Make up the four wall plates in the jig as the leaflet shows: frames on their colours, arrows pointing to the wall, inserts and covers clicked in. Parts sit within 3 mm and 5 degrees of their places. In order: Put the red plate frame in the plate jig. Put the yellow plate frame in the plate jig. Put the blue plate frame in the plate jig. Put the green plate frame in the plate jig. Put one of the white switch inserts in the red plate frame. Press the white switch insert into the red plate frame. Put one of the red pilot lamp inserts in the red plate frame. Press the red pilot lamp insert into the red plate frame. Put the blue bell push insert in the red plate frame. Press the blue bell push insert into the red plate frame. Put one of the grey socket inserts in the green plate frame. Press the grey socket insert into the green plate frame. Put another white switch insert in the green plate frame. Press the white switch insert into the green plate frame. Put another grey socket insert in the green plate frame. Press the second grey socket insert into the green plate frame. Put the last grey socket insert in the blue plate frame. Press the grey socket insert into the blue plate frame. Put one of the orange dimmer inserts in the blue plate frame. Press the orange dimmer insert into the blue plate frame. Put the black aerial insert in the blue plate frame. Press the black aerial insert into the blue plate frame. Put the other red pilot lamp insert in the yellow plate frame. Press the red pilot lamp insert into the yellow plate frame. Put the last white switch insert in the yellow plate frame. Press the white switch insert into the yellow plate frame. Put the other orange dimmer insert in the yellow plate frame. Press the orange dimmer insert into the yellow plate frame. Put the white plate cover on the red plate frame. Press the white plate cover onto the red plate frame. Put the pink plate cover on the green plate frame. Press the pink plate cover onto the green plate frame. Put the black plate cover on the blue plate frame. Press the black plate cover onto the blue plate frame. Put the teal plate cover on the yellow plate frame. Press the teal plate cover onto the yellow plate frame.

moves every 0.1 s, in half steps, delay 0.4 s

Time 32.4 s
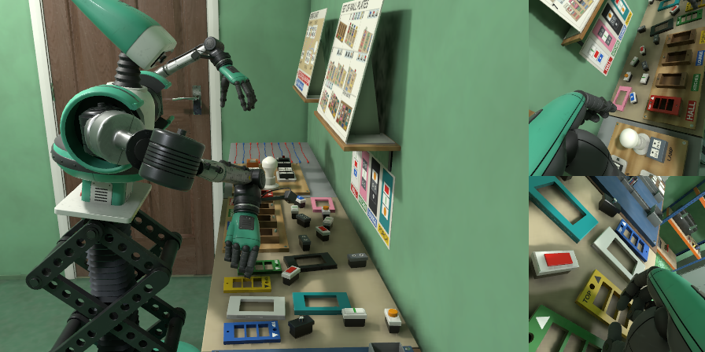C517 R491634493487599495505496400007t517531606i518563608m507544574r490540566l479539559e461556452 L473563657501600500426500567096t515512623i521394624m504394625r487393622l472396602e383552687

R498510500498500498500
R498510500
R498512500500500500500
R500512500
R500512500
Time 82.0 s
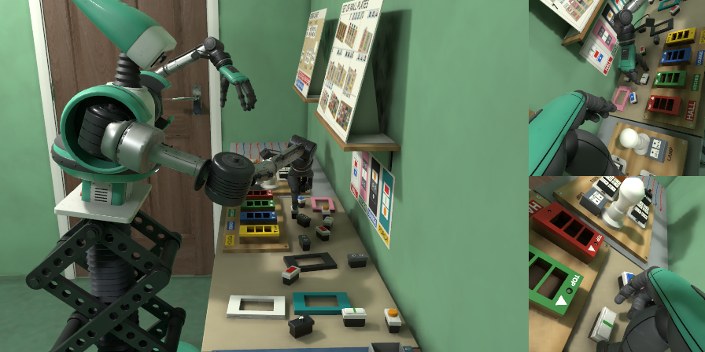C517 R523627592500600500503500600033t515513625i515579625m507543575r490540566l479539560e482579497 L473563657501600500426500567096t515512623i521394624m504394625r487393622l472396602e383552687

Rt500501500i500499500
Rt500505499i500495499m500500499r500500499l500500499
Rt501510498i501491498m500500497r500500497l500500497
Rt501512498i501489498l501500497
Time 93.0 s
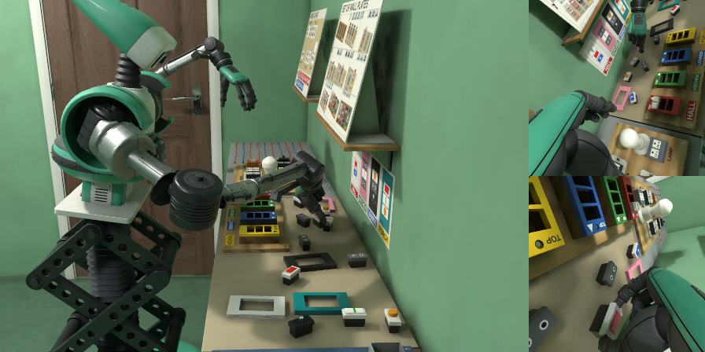C517 R536621556547587517465501594024t515518624i515572625m507543564r491540558l479540552e468579465 L473563657501600500426500567096t515512623i521394624m504394625r487393622l472396602e383552687

R423492609502516502500
R423498609502516502500
R423502609500516500500
R425502607500516500500
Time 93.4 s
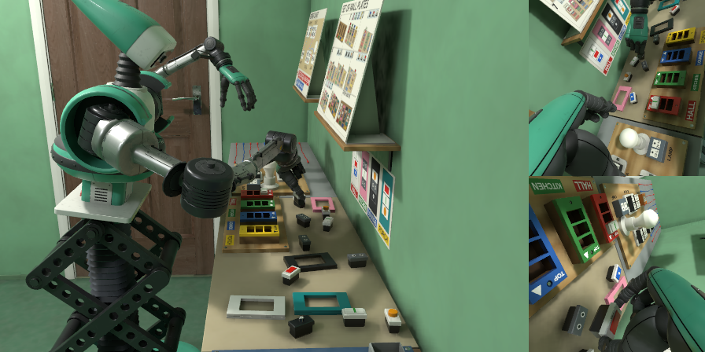C517 R522612576549587511475502597025t515518624i515572625m507544563r490541557l478541551e473575470 L473563657501600500426500567096t515512623i521394624m504394625r487393622l472396602e383552687

R430506601500514500500e518514603
R436512591500514500500e510512599
R449516572500512500500
R464518552502508500500
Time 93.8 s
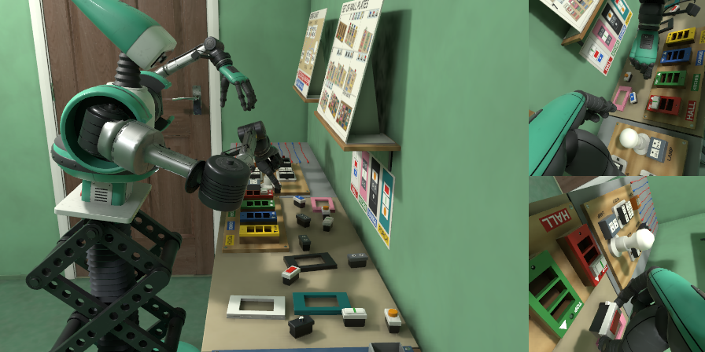C517 R507612599549587505486502599025t515518624i515572625m507545563r490542556l478542551e480577487 L473563657501600500426500567096t515512623i521394624m504394625r487393622l472396602e383552687

R481514527
R492510510
R498504502500500500500
hold
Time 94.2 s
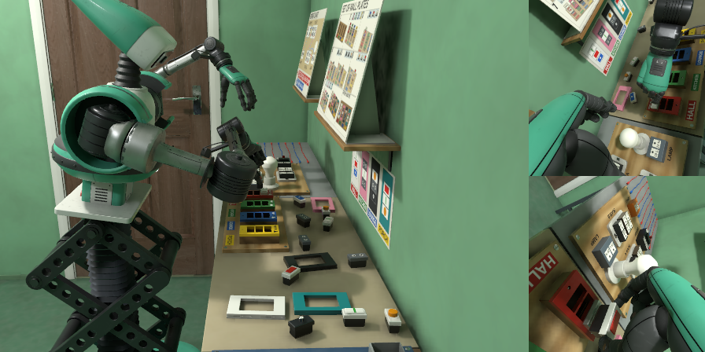C517 R495615616550587500496502600025t515518624i515572625m507545563r490542556l478542551e482580507 L473564657501600500426500567096t515512623i521394624m504394625r487393622l472396602e383552687

hold
hold
R500502498500500498500
R502506498
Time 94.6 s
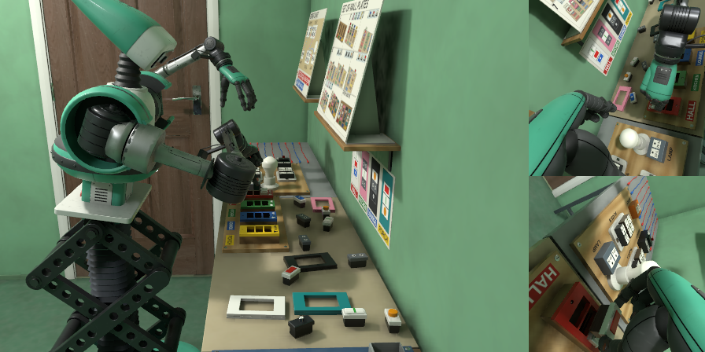C517 R493617619550587500497502600025t515518624i515572625m507545563r490542556l478542551e481582511 L473563657501600500426500567096t515512623i521394624m504394625r487393622l472396602e383552687

R502508498
R500508500
R500510500
R500510500
R500510500500502498500
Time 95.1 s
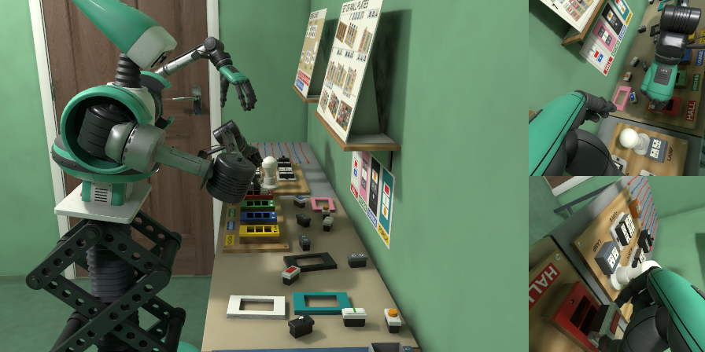C517 R493618619551586500497502600025t515518624i515572625m507545563r490542556l478542551e481582511 L473563657501600500426500567096t515512623i521394624m504394625r487393622l472396602e383552687

R500510500
R500510500500500500500
R500508498
R500508498
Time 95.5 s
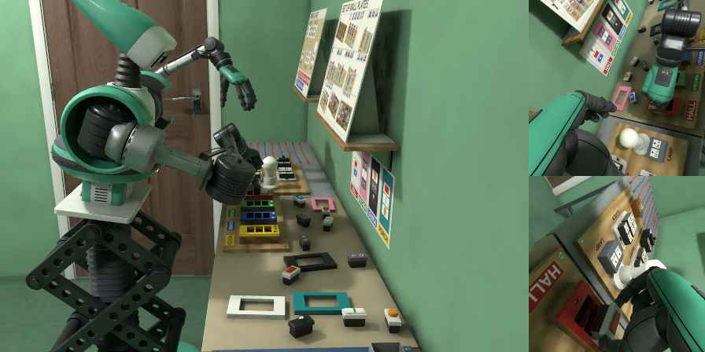C517 R493620619551586500496502600025t515518624i515572625m507545563r490542556l478542551e481583511 L473563657501600500426500567096t515512623i521394624m504394625r487393622l472396602e383552687

R498510500
R500510500
R500510500
R500508500
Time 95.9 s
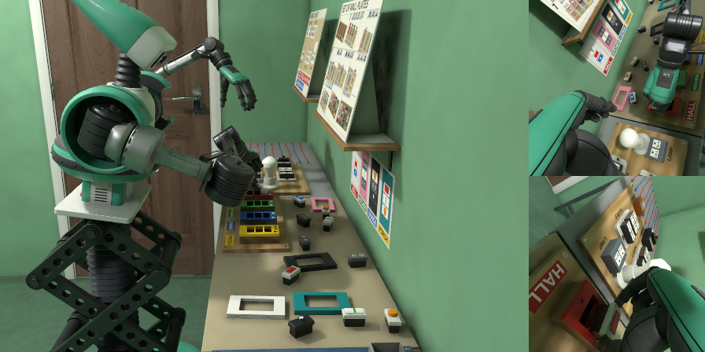C517 R493622619551586500497502600025t515518624i515572625m507545563r490542556l478542551e480584511 L473563657501600500426500567096t515512623i521394624m504394625r487393622l472396602e383552687

hold
hold
hold
R500500500t500506499i500494499
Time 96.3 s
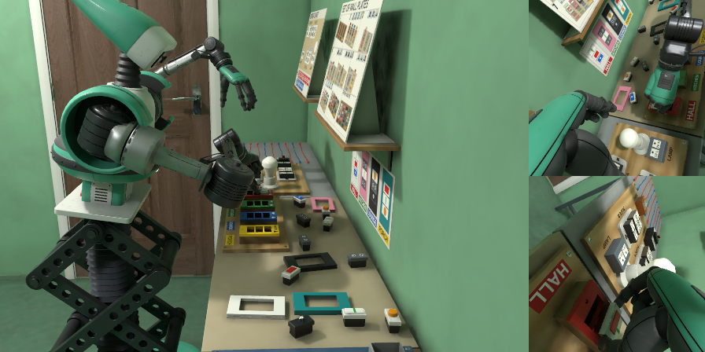C517 R493624618551586500497502600025t515518624i515572625m507545563r490542556l478542551e480585511 L473563657501600500426500567096t515512623i521394624m504394625r487393622l472396602e383552687

R500502500t499500500i500499500
Rt500499500i500501500
R500498500t500499500i500502500
R500486500t500498500i500502500
R500474498t500497500i500503500
R500470494500500508500t500492500i500509500m500499504r500499504l500499503
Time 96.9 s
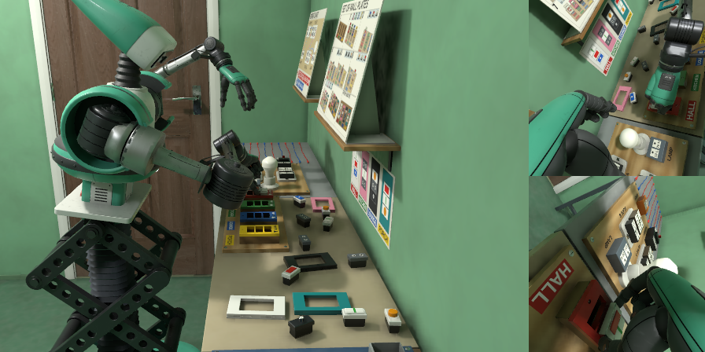C517 R493625619551586500497502600027t515517624i515573625m507545563r490542556l478542551e480586511 L473563657501600500426500567096t515512623i521394624m504394625r487393622l472396602e383552687

R505476488497500520500i500509500m500499506
R511484472490502546500t500496500m500500506r500497504l501498506
R518490459485504565500m499500506r500499505l500499503
R516496461487504566500i500501500m499499505
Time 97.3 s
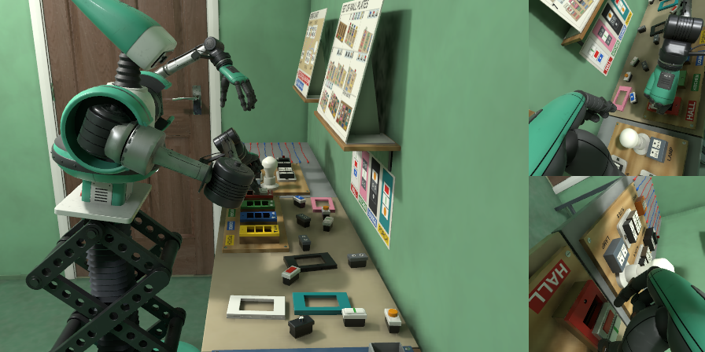C517 R493622618551586500497502600030t514515624i515575626m507545563r490542556l478542551e480585511 L473563657501600500426500567096t515512623i521394624m504394625r487393622l472396602e383552687

R509506470492502550500m500499504r500501503l500500502
R503520484495500526500r500500502
R500530494498500508500r500500502
R500534500l500500501
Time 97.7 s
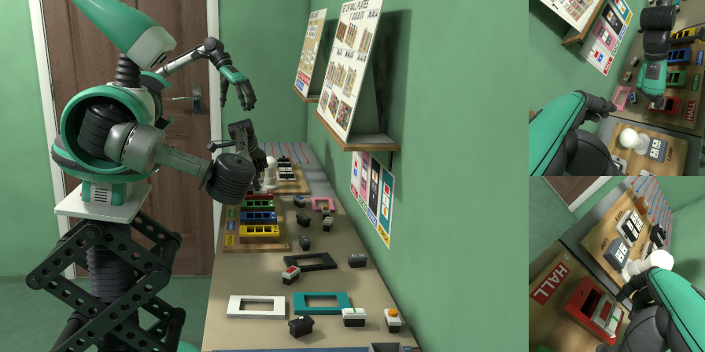C517 R494619613524597494497507600040t514509624i515584626m506544570r490539562l478540556e481582509 L473563657501600500426500567096t515512623i521394624m504394625r487393622l472396602e383552687

R500542498
R502542496i501503500l501500501
hold
Ri502505501
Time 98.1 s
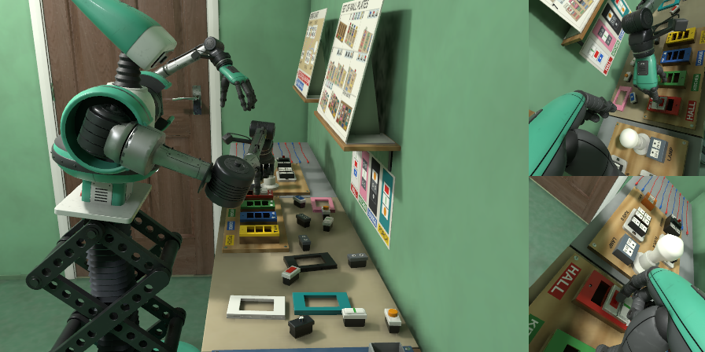C517 R494621609501600491496509600039t515509624i514583625m506543574r490540565l478540558e481584508 L473563657501600500426500567096t515512623i521394624m504394625r487393622l472396602e383552687

Ri502506502l500499501
Rt501500500
R500538494i502507502
R500534494i502508502
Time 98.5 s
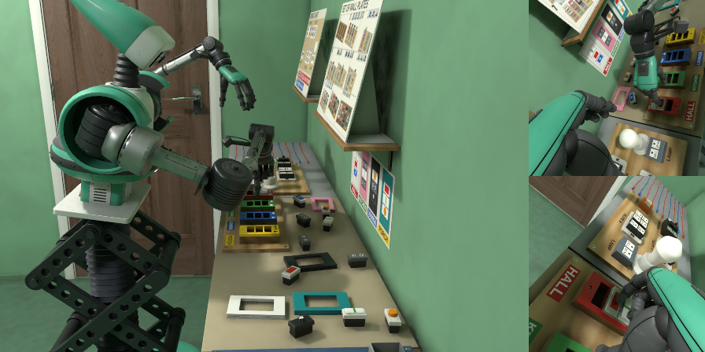C517 R494622610501600495496505600039t514509624i514582624m506543574r490540566l479540559e480585507 L473563657501600500426500567096t515512623i521394624m504394625r487393622l472396602e383552687

R500512496i502508502
R500490496i502509501
R502484500
R506480504494496496500i501502500
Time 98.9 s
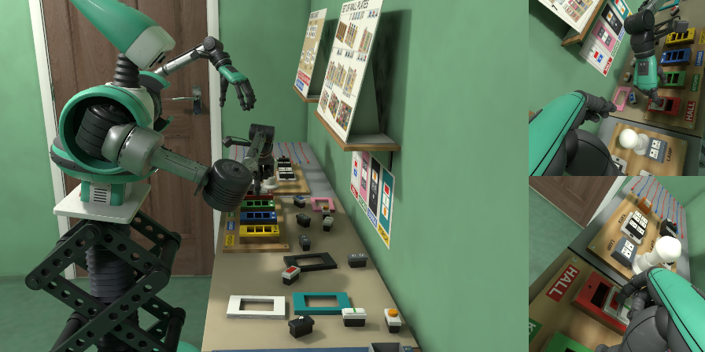C517 R494622610501600496496504600039t515509624i515582625m506543574r490540566l479539560e480585507 L473563657501600500426500567096t515512623i521394624m504394625r487393622l472396602e383552687

R522478505501488488500i499496499e508474508
R542474508505478478500i498495499e510474506
R566480511511468468500e506482504
R585490514516460461500
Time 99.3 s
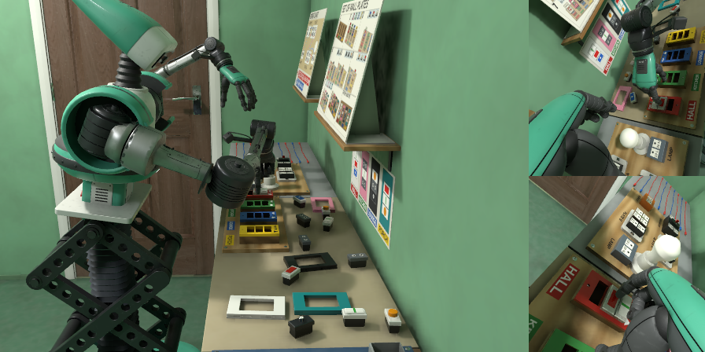C517 R495620609501600491496509600043t515509624i517590626m506543574r490540566l479539560e481584508 L473564657501600500426500567096t515512623i521394624m504394625r487393622l472396602e383552687

R595506514520456457500i500499500
R592522512522456459500
R574532509521466469500
R554534506517476479500
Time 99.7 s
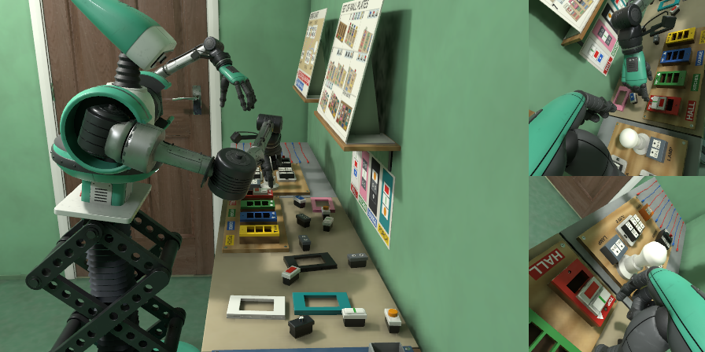C517 R503616611516599496483507598041t515508624i515586625m506543574r490540566l479539560e482579510 L473563657501600500426500567096t515512623i521394624m504394625r487393622l472396602e383552687

R530528503511486486500
R512518503
hold
hold
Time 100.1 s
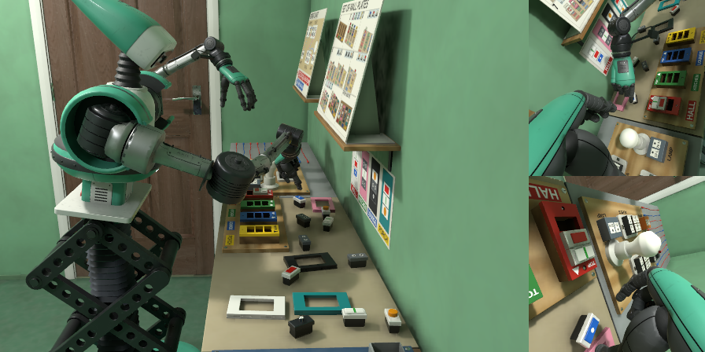C517 R524620615540589520454500589040t515508624i515585625m506543574r490540566l479539560e481582511 L473563657501600500426500567096t515512623i521394624m504394625r487393622l472396602e383552687

hold
R502516498500498500500t500505500i500494500
R504532498498496498500
R504538498i500495500
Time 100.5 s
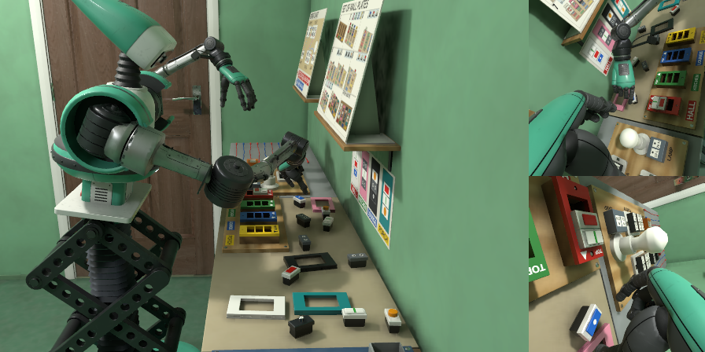C517 R527623615543587525450500587040t515508624i515585625m506543574r490540566l479539560e480585511 L473563657501600500426500567096t515512623i521394624m504394625r487393622l472396602e383552687

R502532500t499504500i500495500
R500524500i500495500
R498516500t500504500i500495500
Rt500504500i500495500
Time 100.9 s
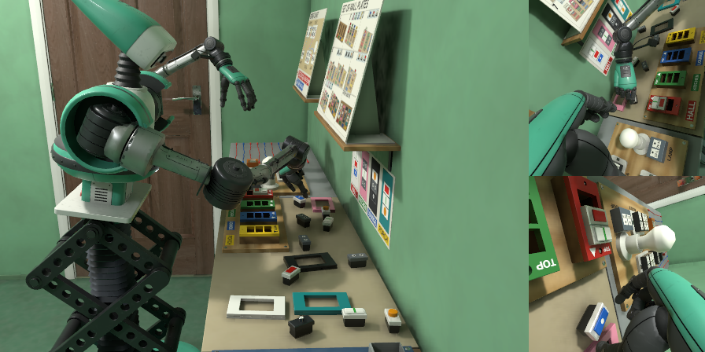C517 R527627615543587525449501586034t515512624i515580625m506543574r490540566l479539560e479586512 L473563657501600500426500567096t515512623i521394624m504394625r487393622l472396602e383552687

Rt500504500i500495500
R500500500t500501500i500499500
Rt501506499i501495499m500500499r500500499l500500499
Rt501510498i501491498m500500497r500500497l501500497
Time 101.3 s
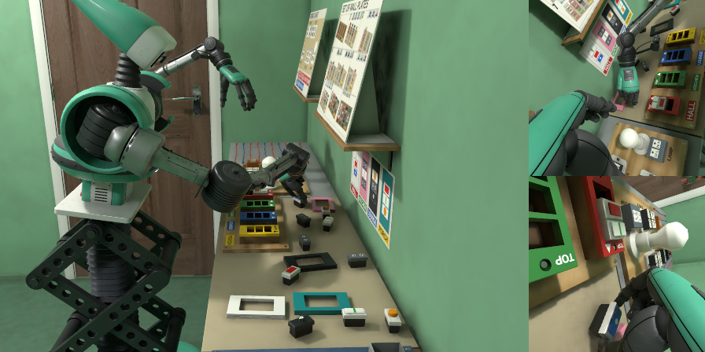C517 R527632615543587525449501586027t515516624i515574625m506543574r490540566l479539560e478588513 L473563657501600500426500567096t515512623i521394624m504394625r487393622l472396602e383552687

Rt501511498i501489498
Rt501512499i501488498m500500497r500500497l501501497
Rm500500497r500500497l501500497
R500498500m500500497r500500497l500500498
R500492500t501512498m500500497r500500497l500500498
R498484500
R494468500500502500500m500500497r500501497l500501498
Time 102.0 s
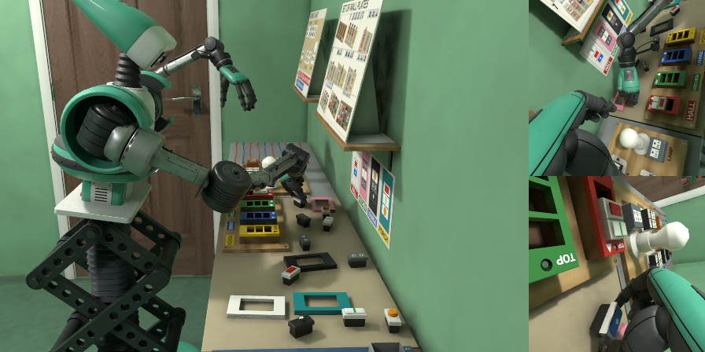C517 R527632615543587525449501586025t515518624i515572625m507543571r490540563l479539557e478588513 L473563657501600500426500567096t515512623i521394624m504394625r487393622l472396602e383552687

R484452501500506500500e511480484
R460440504500514500500m500500497l500501498e513478475
R436436507500522502500m500501498r499501499e509482470
R405448510500532502500
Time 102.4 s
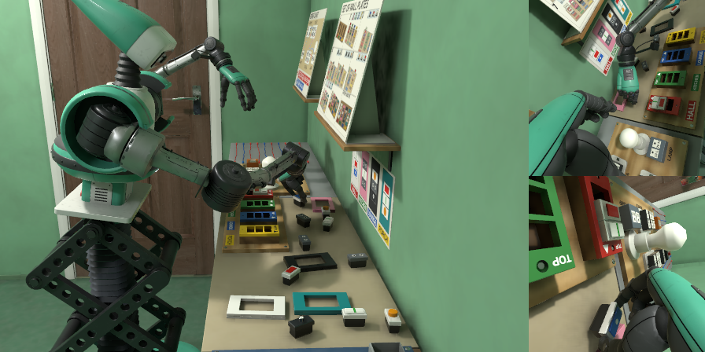C517 R527630615543587525448501586024t515518624i515572625m507543567r491540560l479539554e479588512 L473563657501600500426500567096t515512623i521394624m504394625r487393622l472396602e383552687

R385462511500538500500
R379484511500542500500m500501499r500501499l500501499
R387498513500540502500
R411508510500532502500
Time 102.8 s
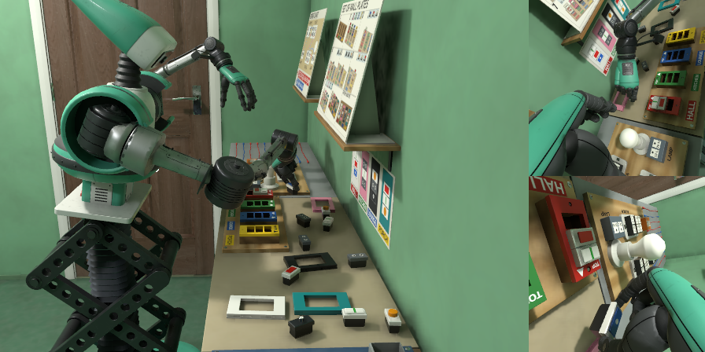C517 R520619616545587521457501590025t515518624i515572625m507544564r490541557l479541552e481584508 L473564657501600500426500567096t515512623i521394624m504394625r487393622l472396602e383552687

R438512507500524500500r500502499
R466512503500514500500
R486508501
hold
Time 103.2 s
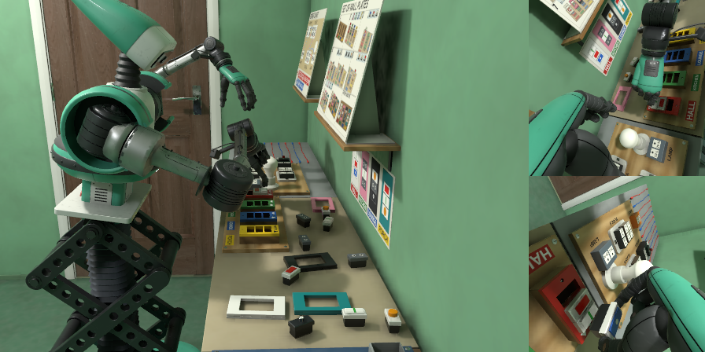C517 R496615618550586507484501599025t515518624i515572625m507545563r490542556l478542551e479586508 L473563657501600500426500567096t515512623i521394624m504394625r487393622l472396602e383552687

R500502500
hold
hold
hold
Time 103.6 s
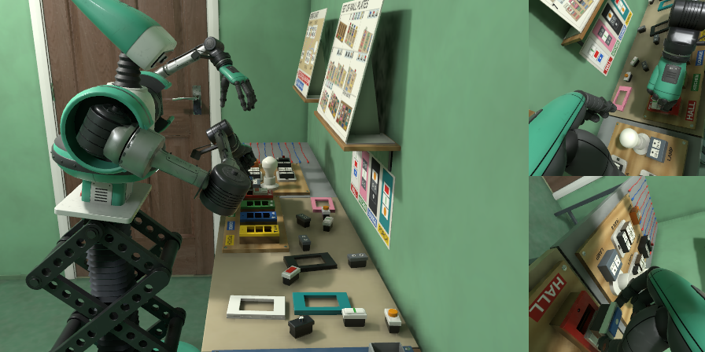C517 R488617618551586501496501600025t515518624i515572625m507545563r490543555l478542550e478590512 L473563657501600500426500567096t515512623i521394624m504394625r487393622l472396602e383552687

R500502498
R498506498498498498500
R498510498
R500510500
R500510500
R500510500
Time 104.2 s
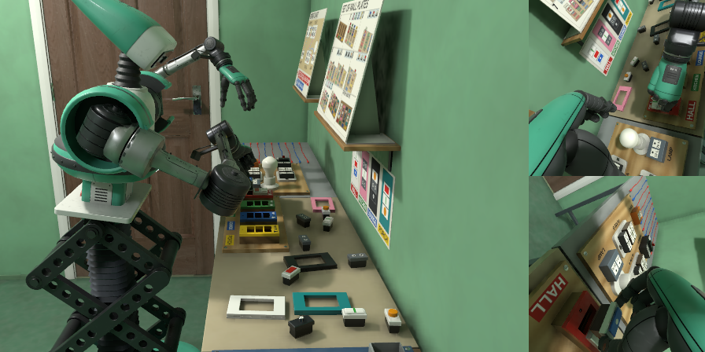C517 R488617618550586501495501600025t515518624i515572625m507545563r490543555l478542550e478590512 L473563657501600500426500567096t515512623i521394624m504394625r487393622l472396602e383552687

R500510500
R500510500
R500510500
R500512500
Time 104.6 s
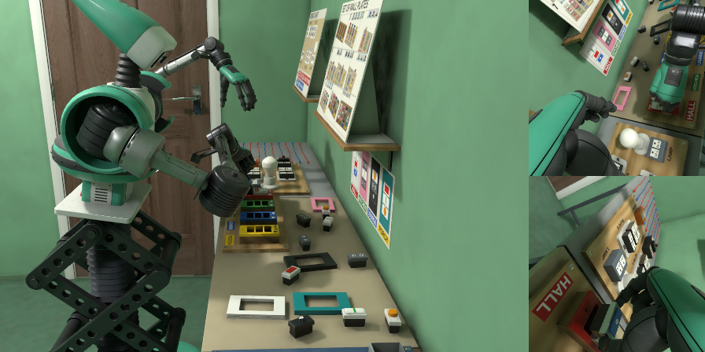C517 R488620618551586501494502600025t515518624i515572625m507545563r490543555l478542550e477590512 L473563657501600500426500567096t515512623i521394624m504394625r487393622l472396602e383552687

R500510500
R500510498
R500510500
R500510500
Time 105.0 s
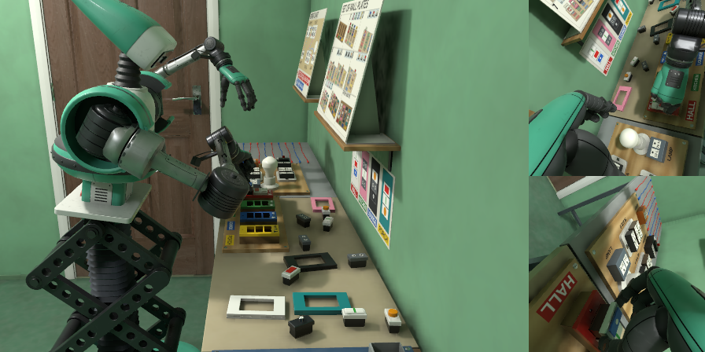C517 R488622618551586501494502600025t515518624i515572625m507545563r490543555l478542550e477591511 L473563657501600500426500567096t515512623i521394624m504394625r487393622l472396602e383552687

Rt500511498
hold
hold
R498502500t500506499i501494499
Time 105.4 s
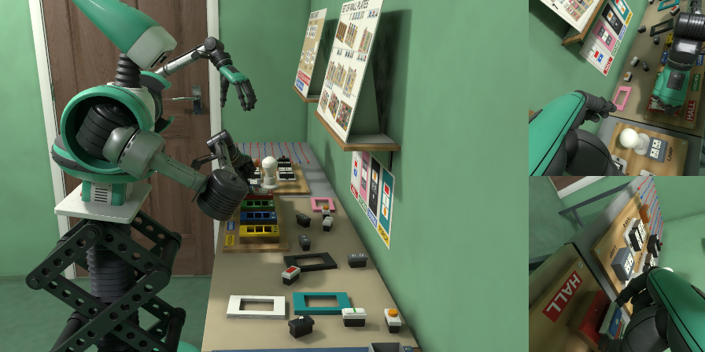C517 R488624618551586501495502600025t515518624i515572625m507545563r490543555l478542550e476592511 L473563657501600500426500567096t515512623i521394624m504394625r487393622l472396602e383552687

R498504500t501500500i500500501
Rt500499500i500501500
R500500500t500499500i500502500
R500486500t500498500i500502499
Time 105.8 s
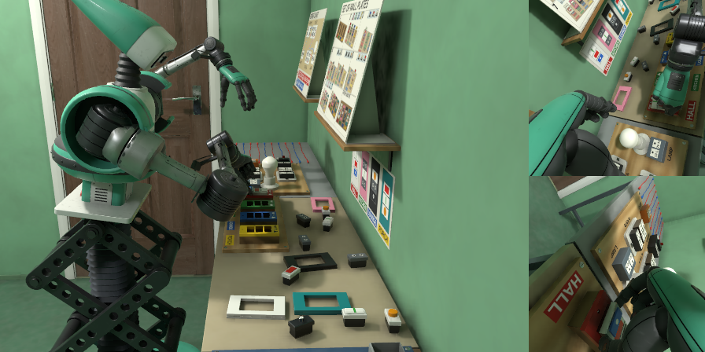C517 R488625618551586501494502600026t514518624i515572625m507545563r490543555l478542550e476593511 L473563657501600500426500567096t515512623i521394624m504394625r487393622l472396602e383552687

R500474498500500502500t500497500i500503500
R500468494500500508500t500492500i500509500m500499504r500498504l500499503
R505472488495500520500i500509500m500498507
R513482473490504546500m500498507r500498507l501498506
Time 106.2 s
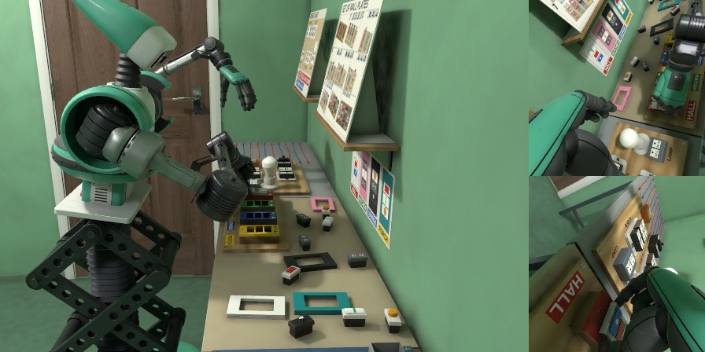C517 R488625618551586501495502600029t515516624i515574626m507545563r490543555l478542550e476593511 L473563657501600500426500567096t515512623i521394624m504394625r487393622l472396602e383552687

R518490459485506567500t500499500m500500506r500500504l501499503
R516498461487506566500m500500505r500500504
R509506472490504548500l500500502
R503520484495502526500r500500502
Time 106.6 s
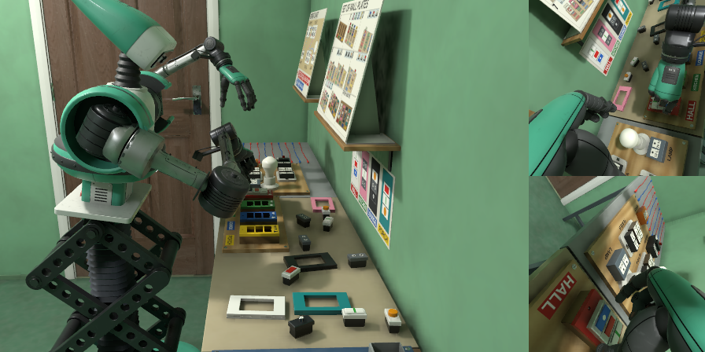C517 R488620616542591499494504600039t514509624i515583625m507543568r490541559l478541553e477591511 L473563657501600500426500567096t515512623i521394624m504394625r487393622l472396602e383552687

R500532494r500500502
R500536498l500500502
R500546496r500499501
R500544496i501503501
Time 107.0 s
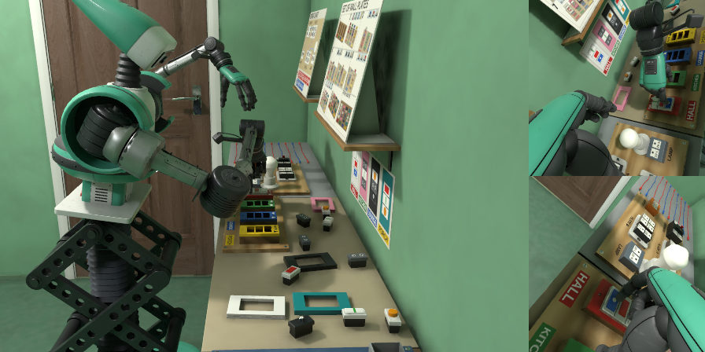C517 R489620609502600490496510599040t514509624i515584625m507543574r490541564l479540557e478590509 L473563657501600500426500567096t515512623i521394624m504394625r487393622l472396602e383552687

hold
Ri502505502
hold
Ri502506502
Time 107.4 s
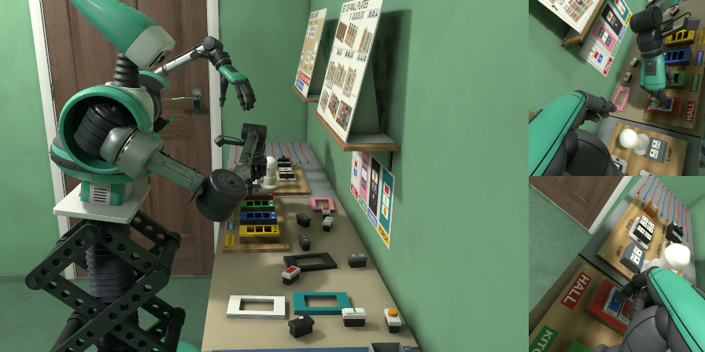C517 R488622609501600495496505600039t514509624i514582624m507543574r490541566l478539559e476592508 L472563657501600500426500567096t515512623i521394624m504394625r487393622l472396602e383552687

Ri503507502
R500538496t501500500i503508502
R500516496
R500492496i502509501
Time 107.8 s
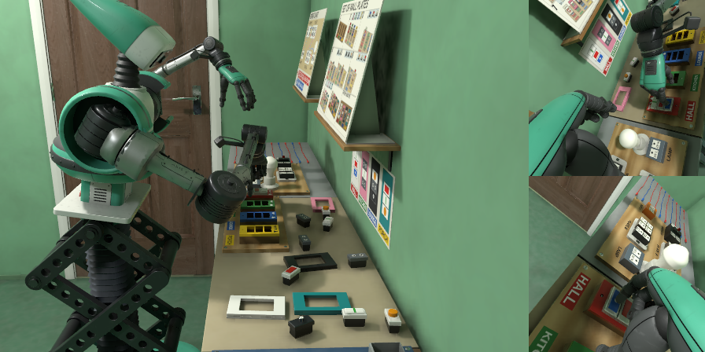C517 R488622609501600497496504600038t514509624i514581625m507543574r490540566l478539559e476593508 L473563657501600500426500567096t515512623i521394624m504394625r487393622l472396602e383552687

R502486498488498499500i502507500
R506482496492496496500i501503499
R519476481498490490500i499496499
R536472463503484484500i498495499
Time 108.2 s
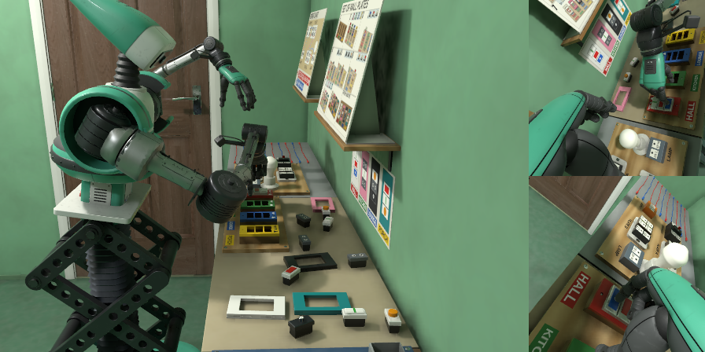C517 R489621609500600494496506600040t515509624i515585626m507543574r490540566l478539559e476592508 L473563657501600500426500567096t515512623i521394624m504394625r487393622l472396602e383552687

R559478442507476476500
R577488429511468470500e499486426
R590496418515462469500
R594504412517462467500
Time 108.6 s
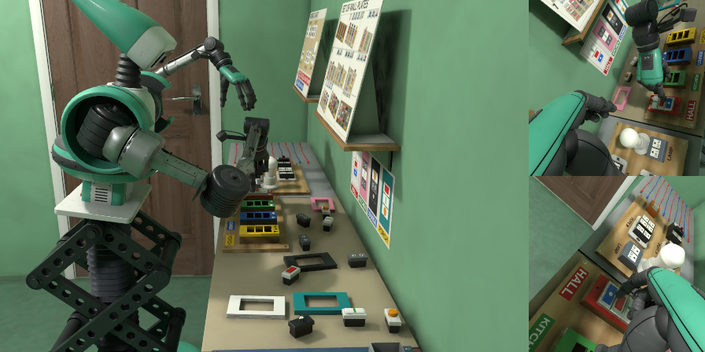C517 R492617606505600492491509599042t515509624i516588626m507543574r490540566l478539559e478589508 L473563657501600500426501567096t515512623i521394624m504394625r487393622l472396602e383552687

R592516414519464469500
R585524422519468471500
R567532439515474479500
R548536456511480484500
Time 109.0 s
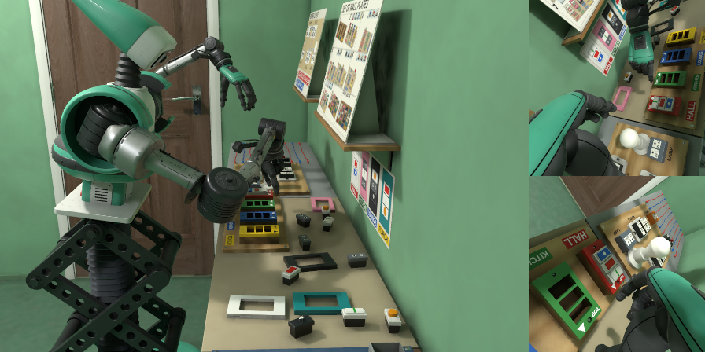C517 R509615591526596504469504595040t515509624i515585625m507543574r490540566l478539559e478587494 L473563657501600500426501567096t515512623i521394624m504394625r487393622l472396602e383552687

R527530475506488490500
R511518488
R500508498
hold
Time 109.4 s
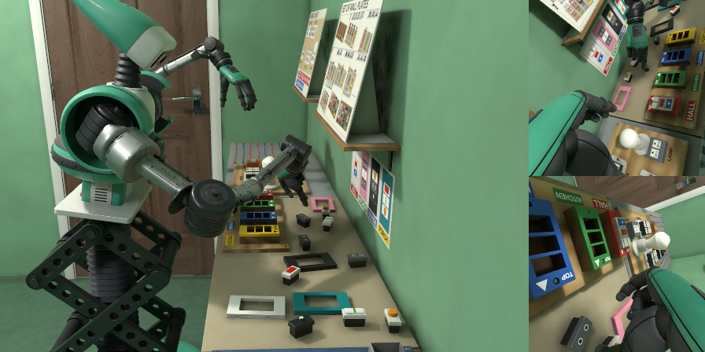C517 R524619578539589522451500587040t515509624i515585625m507543574r490540566l478539559e472590482 L473563657501600500426500567096t515512623i521394624m504394625r487393622l472396602e383552687

R500500502
hold
R500502500t500502500i500496500
R498514502t500504500i500494500
